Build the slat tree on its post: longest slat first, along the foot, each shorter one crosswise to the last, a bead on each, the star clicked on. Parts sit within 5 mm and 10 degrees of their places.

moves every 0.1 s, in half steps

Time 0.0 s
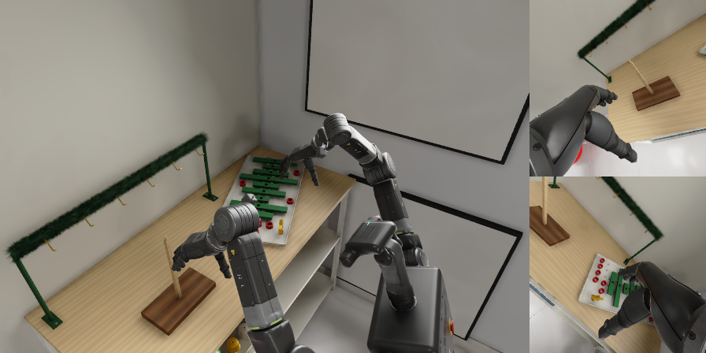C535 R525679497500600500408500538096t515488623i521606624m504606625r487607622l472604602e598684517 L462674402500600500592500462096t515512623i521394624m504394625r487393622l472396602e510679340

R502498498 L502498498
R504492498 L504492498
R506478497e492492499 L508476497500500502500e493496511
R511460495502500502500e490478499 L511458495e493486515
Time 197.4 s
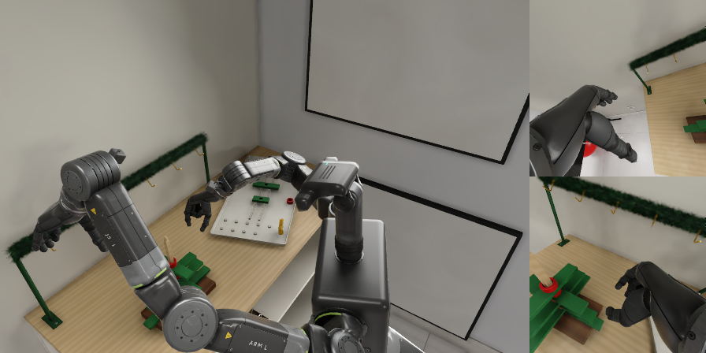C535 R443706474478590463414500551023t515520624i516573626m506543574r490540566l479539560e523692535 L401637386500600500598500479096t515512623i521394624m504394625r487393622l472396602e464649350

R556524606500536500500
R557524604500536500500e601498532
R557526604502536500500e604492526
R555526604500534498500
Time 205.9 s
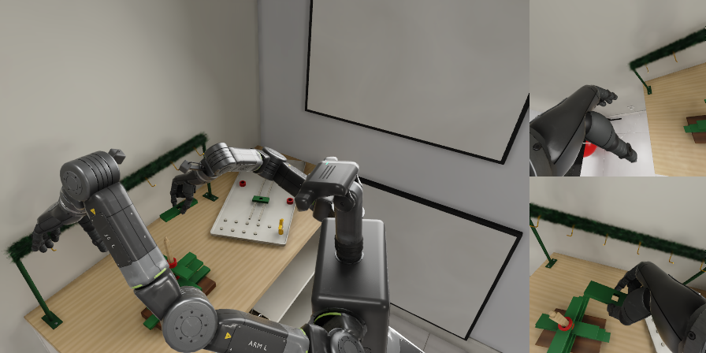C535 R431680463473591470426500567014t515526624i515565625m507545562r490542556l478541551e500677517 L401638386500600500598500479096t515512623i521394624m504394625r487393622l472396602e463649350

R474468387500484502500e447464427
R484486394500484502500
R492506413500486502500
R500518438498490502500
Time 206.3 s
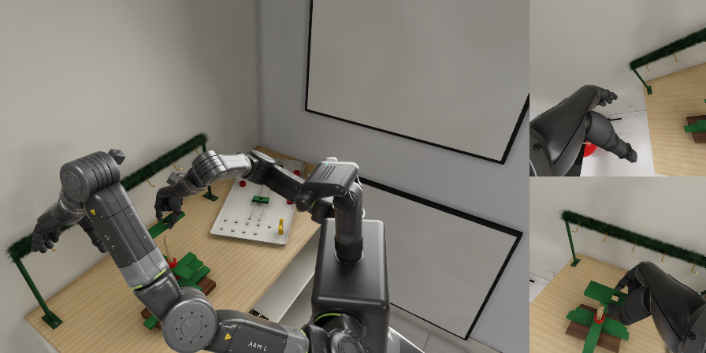C535 R427677443476591467419500559014t515526624i515565625m507545562r490542556l478541551e491673505 L401638386500600500598500479096t515512623i521394624m504394625r487393622l472396602e464649350

R503518464498494500500
R505510484
hold
hold
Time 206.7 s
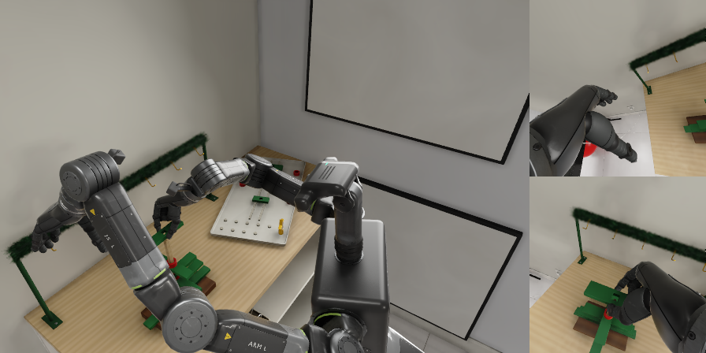C535 R427680438477591466417500556014t515526624i515565625m507545562r490542556l478541551e489674503 L401638386500600500598500479096t515512623i521394624m504394625r487393622l472396602e464649350

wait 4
R504498502
hold
R504498502
hold
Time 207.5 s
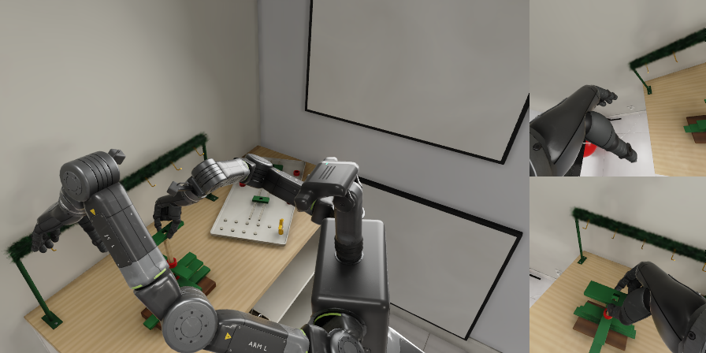C535 R428680438477591466417500556014t515526624i515565625m507545562r490542556l478541551e490674503 L401638386500600500598500479096t515512623i521394624m504394625r487393622l472396602e464649350

hold
R502498500
R502500500
R502504500
R502508500
R502510500
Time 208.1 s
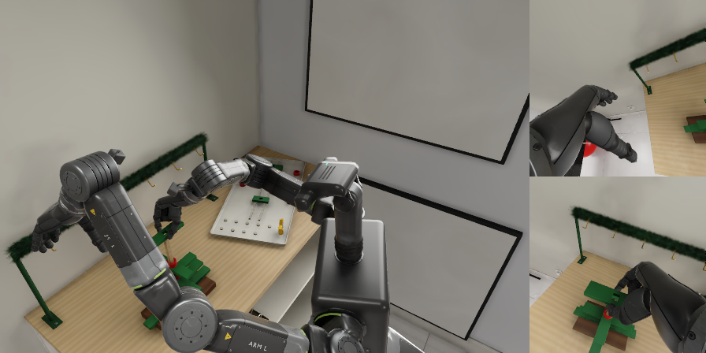C535 R428681438477591466417500556014t515526624i515565625m507545562r490542556l478541551e490675503 L401638386500600500598500479096t515512623i521394624m504394625r487393622l472396602e464649350

R502510500
R502510500
R502510500
R502510500
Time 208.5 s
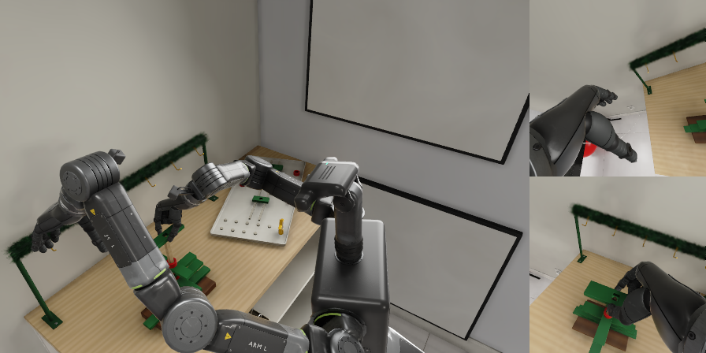C535 R427683438477591466417500556014t515526624i515565625m507545562r490542556l478541551e490676504 L401638386500600500598500479096t515512623i521394624m504394625r487393622l472396602e464649350

R502512500
R502512500
R502512500
R502510500
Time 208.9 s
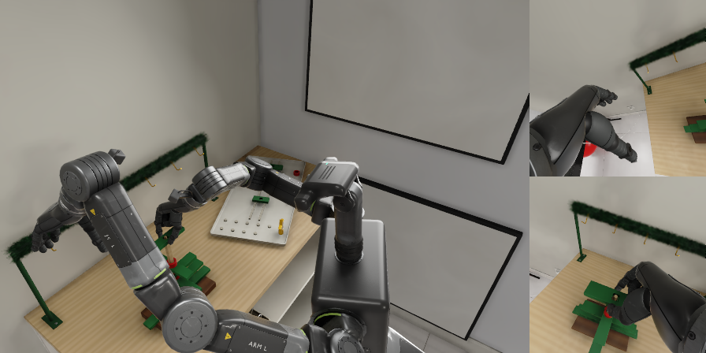C535 R427686438477591466417500556014t515526624i515565625m507545562r490542556l478541551e490678504 L401638386500600500598500479096t515512623i521394624m504394625r487393622l472396602e464649350

R504508500
hold
hold
hold
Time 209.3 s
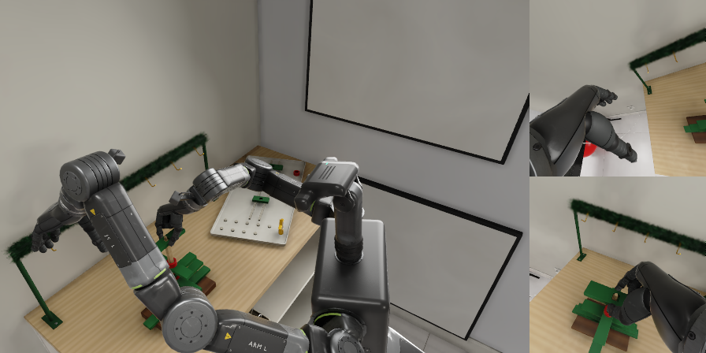C535 R428687439477591466417500556014t515527624i515565625m507545562r490542556l478541551e490679505 L401638386500600500598500479096t515512623i521394624m504394625r487393622l472396602e464649350

R502516498
R502536498
R502560500e505530513
R502566500
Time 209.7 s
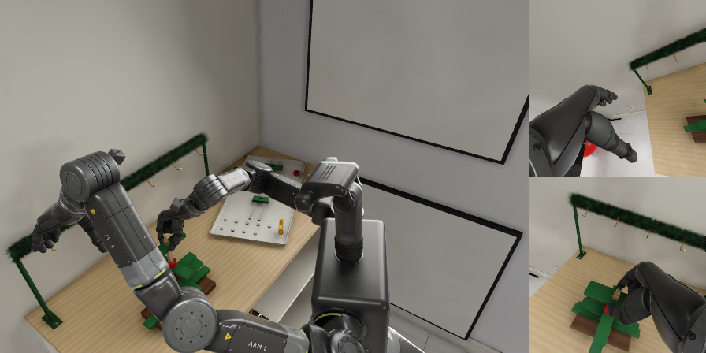C535 R427693438477591466417500556013t515527624i515566625m507545562r490542556l478541551e490682506 L401638386500600500598500479096t515512623i521394624m504394625r487393622l472396602e463649350

R502566500
R502556500
R502540500
R502526500t500516496i502485496
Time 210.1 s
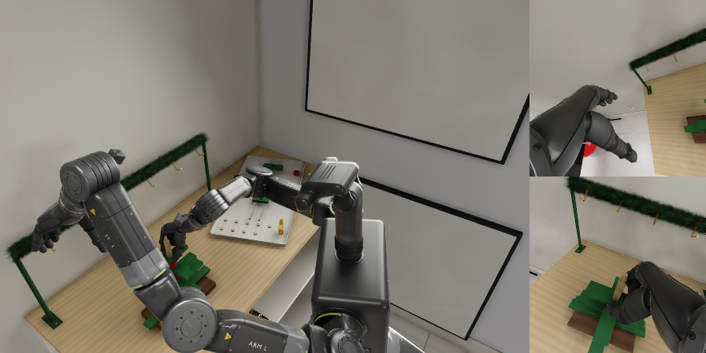C535 R427705438477591466417500556013t515527624i515566625m507545562r490542556l478541551e491689508 L401638386500600500598500479096t515512623i521394624m504394625r487393622l472396602e463649350

Rt500505499i501495499
Rt500499500i500501500
R502498500t501499500i500501500
Rt501498500i500501500
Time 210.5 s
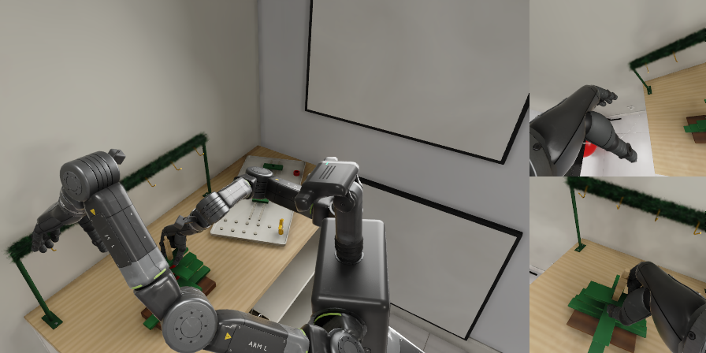C535 R427706438477591466417500556016t515525624i515567625m507545562r490542556l478541551e491690508 L401637386500600500598500479096t515512623i521394624m504394625r487393622l472396602e464649350

Rt500498500i500502500
Rt500496500i500504500
Rt500497500i500503500
Ri500502500m500499505r500498503l501498502
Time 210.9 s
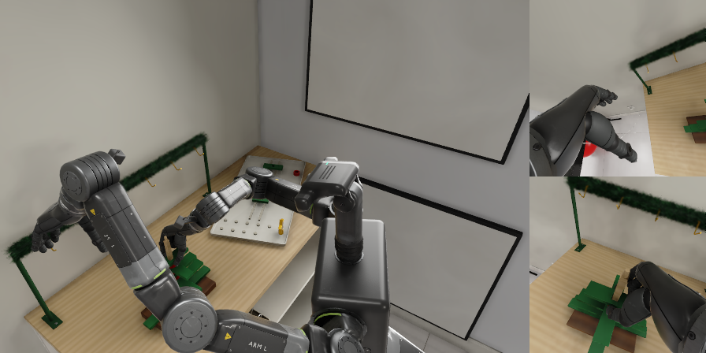C535 R427707438477591466417500556021t515521624i515571625m507545562r490542556l478541551e491690508 L401638386500600500598500479096t515512623i521394624m504394625r487393622l472396602e463649349

Ri500501500m500498507r500498506l500498505
Ri500501500m500499509r500500505l500498505
Ri500501500m500500506r500500503
Rm500501504r500500502
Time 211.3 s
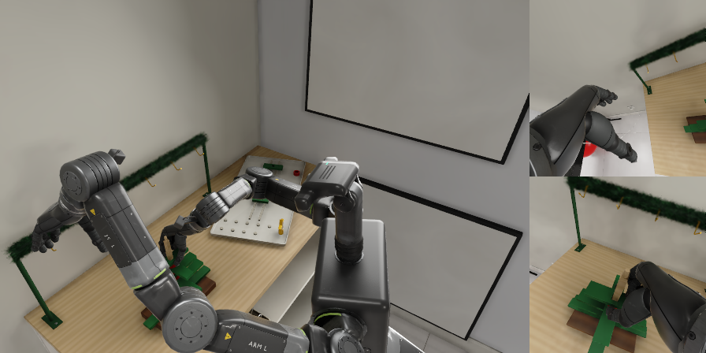C535 R427706438477591466417500556022t515521624i515572625m507543571r490541562l478539556e491690508 L401638386500600500598500479096t515512623i521394624m504394625r487393622l472396602e463649350

Rm500500503r500500502l501500502
Rr500500502
Rr500500502
R507490507r500500502l500500502
R515478515
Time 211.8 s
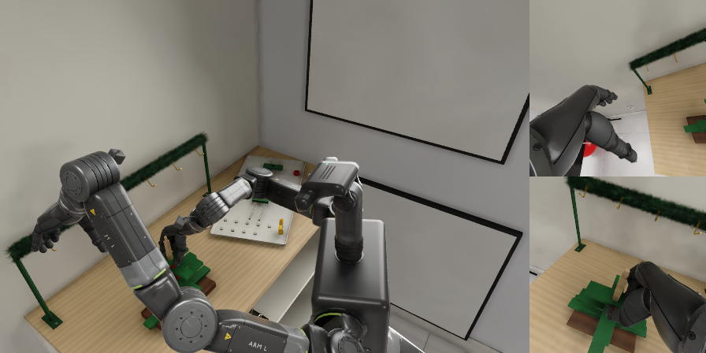C535 R427706438477591466417500556022t515521624i515573625m507543574r490540564l479539558e491690508 L401638386500600500598500479096t515512623i521394624m504394625r487393622l472396602e463649350

R523464534r500500501
R531458555500502500500
R539462580e549486557
R543474600500504500500e568496573
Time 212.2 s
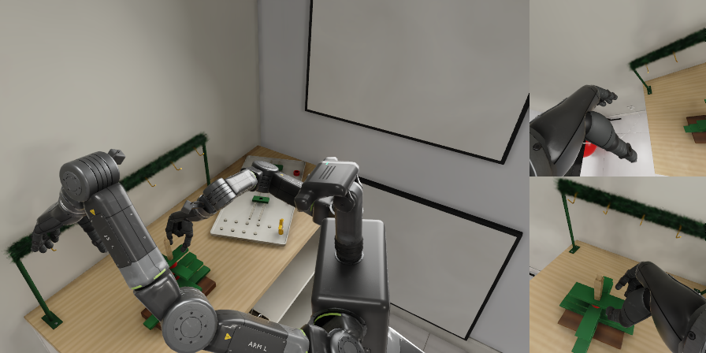C535 R433699448476591466418500557022t515521624i515573625m507543574r490541566l479539560e497687516 L401638386500600500598500479096t515512623i521394624m504394625r487393622l472396602e463649350

R542490612500506500500e579504576
R539506616500508500500e588516572
R536516614500508500500e592520567
R535522616500508500500e601518562
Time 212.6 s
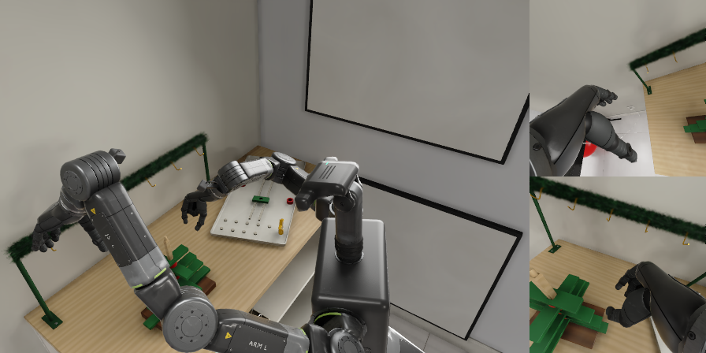C535 R439699468475591467420500560022t515521624i515573625m507543574r490541566l479539560e514689530 L401637386500600500598500479096t515512623i521394624m504394625r487393622l472396602e464649350

R534526614500508500500
R534526614500508500500
R534530614500506500500
R532530613502508500500
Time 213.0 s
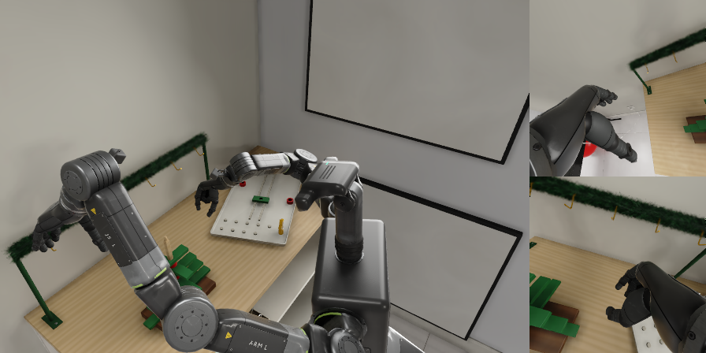C535 R445705490473591468423500564022t515521624i515573625m507543574r490541566l479539560e534693539 L401637386500600500598500479096t515512623i521394624m504394625r487393622l472396602e464649350

R532530613502508500500
R532532611500508500500
R532532611500508500500
R532532611500508500500
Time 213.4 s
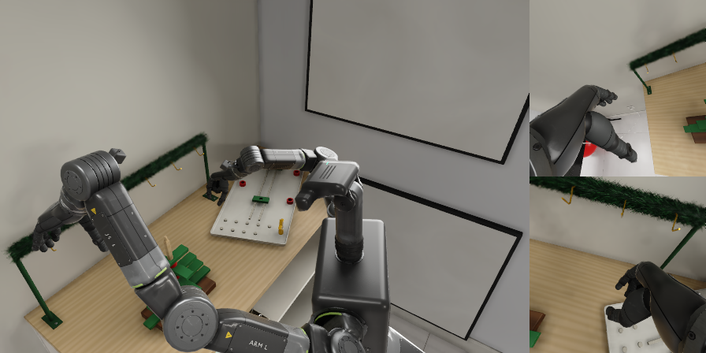C535 R452712515471591469427500568022t515521624i515573625m507543574r490541566l479539560e554693543 L401637387500600500598500479096t515512623i521394624m504394625r487393622l472396602e464649350

R532530611500508500500
R532532613500508500500
R532532613502510500500
R532532611502510500500
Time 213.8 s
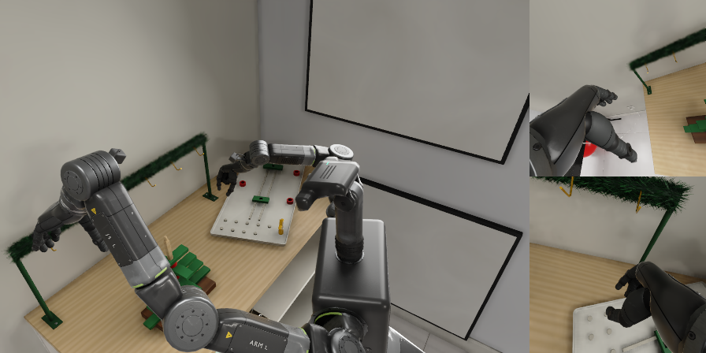C535 R457718535470591470430500572022t515521624i515573625m507543574r490541566l479539560e567690542 L401637387500600500598500479096t515512623i521394624m504394625r487393622l472396602e464649350

R532532609500508502500
R532532609500508502500
R532534609500508500500
R532534611502508500500
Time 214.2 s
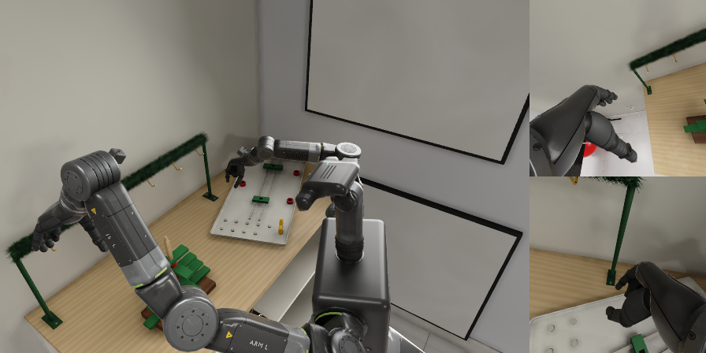C535 R464726559468591472435500576022t515521624i515573625m507543574r490541566l479539560e573688541 L401637387500600500598500479096t515512623i521394624m504394625r487393622l472396602e463649350

R530538611502508500500
R530542609502510500500
R529546601500508500500
R526548589500508500500
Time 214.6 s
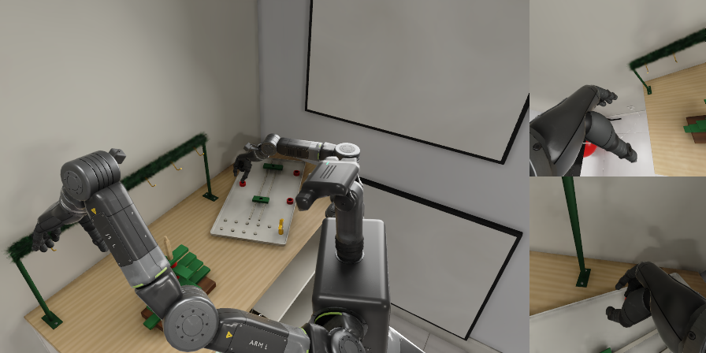C535 R469734581467591474439500579022t515521624i515573625m507543574r490541566l479539560e573689542 L401637387500600500598500479096t515512623i521394624m504394625r487393622l472396602e463649350

R522546570
R515538550502504500500
R510526527
R505512511
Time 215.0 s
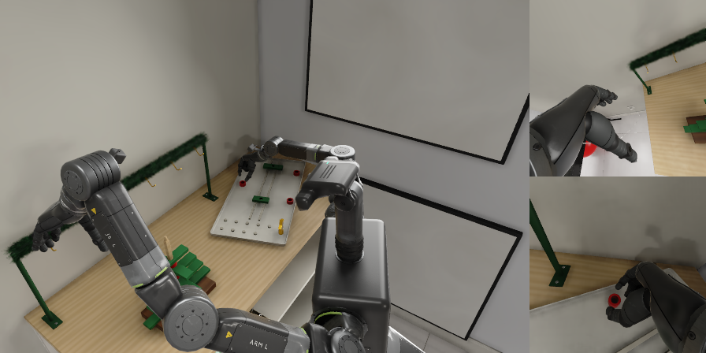C535 R472743592466591475441500581022t515521624i515573625m507543574r490541566l479539560e569691542 L401637387500600500598500479096t515512623i521394624m504394625r487393622l472396602e463649350

hold
hold
hold
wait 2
R500494496
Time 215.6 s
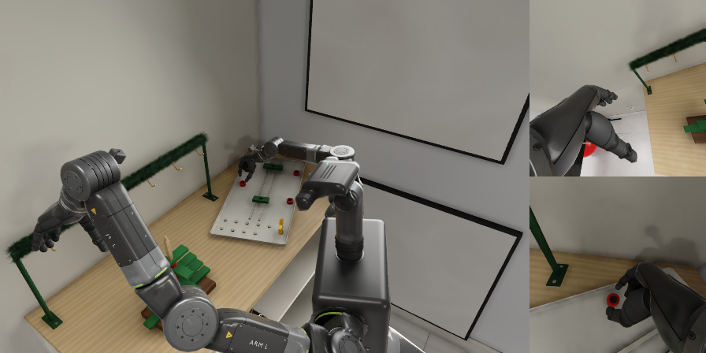C535 R472743592466591475441500581022t515521624i515573625m507543574r490541566l479539560e569691542 L401637386500600500598500479096t515512623i521394624m504394625r487393622l472396602e463649350

hold
hold
hold
R496510504500502502500
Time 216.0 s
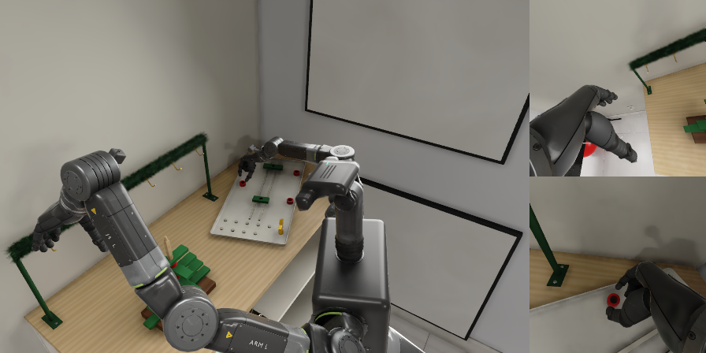C535 R472743592466591475441500581022t515521624i515573625m507543574r490541566l479539560e569691542 L401637386500600500598500479096t515512623i521394624m504394625r487393622l472396602e463649350

R489524509
R491536509
R496536504
R502528500
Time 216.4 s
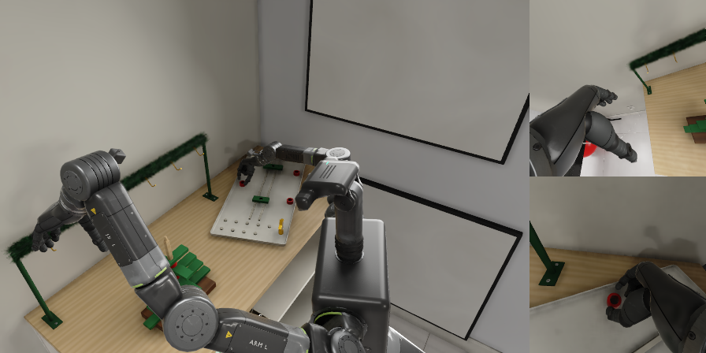C535 R470750594465590475442500581022t515521624i515573625m507543574r490541566l479539560e566694542 L401638387500600500598500479096t515512623i521394624m504394625r487393622l472396602e463649350

R502520496
R502510498
hold
hold
Rt500502500i500497500
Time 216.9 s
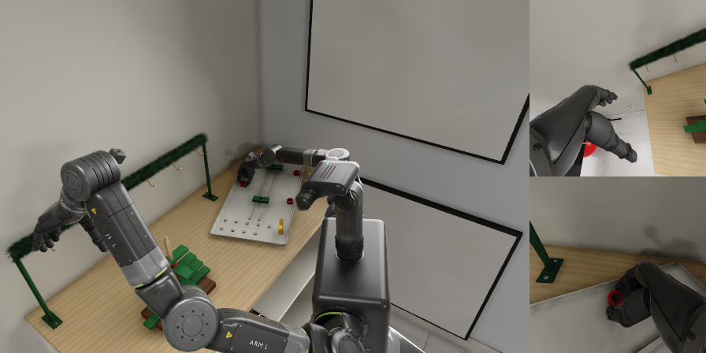C535 R471752594465591475442500581022t515521624i515573625m507543574r490541566l479539560e566695542 L401637386500600500598500479096t515512623i521394624m504394625r487393622l472396602e463649349

Rt500504500i500495500
Ri500495500
Rt500504500i500494500
Rt500503500i500494500
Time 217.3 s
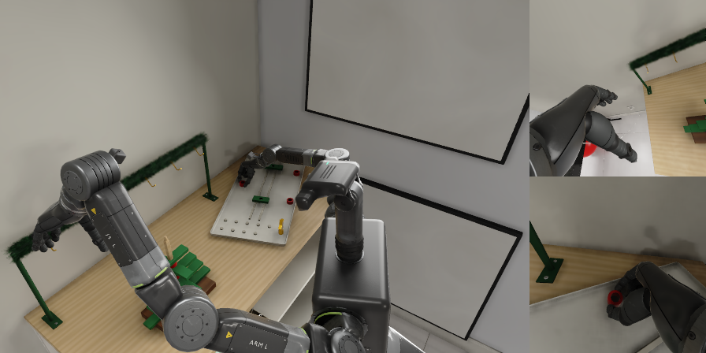C535 R471752594465591475442500581016t516525624i515568626m507543574r490541566l479539560e566695542 L401637386500600500598500479096t515512623i521394624m504394625r487393622l472396602e463649349

Rt499500500i500497500
Rt500503500i501496499m500501499
Rt500508498i501492497m500500497r500500498l500501498
Rt501512497i501490496r500500497l501500497
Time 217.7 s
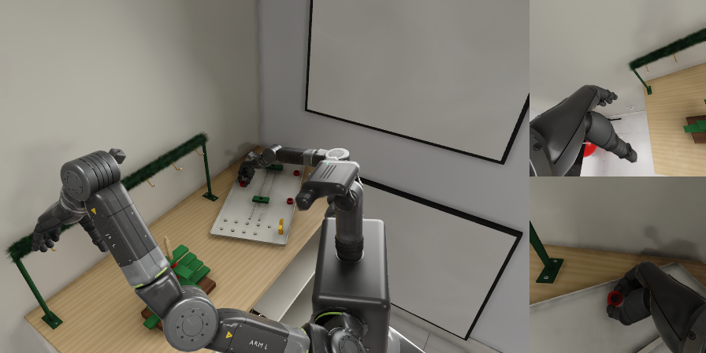C535 R471752594465591475442500581015t515525624i516565625m507544573r490541565l479539559e566695542 L401637387500600500598500479096t515512623i521394624m504394625r487393622l472396602e463649350

Ri501490497m500500497l501501497
Rt501512498i501489498m500500497r500500497l501501497
Rm500500497r500500497
Ri502489497m500500497l500500498
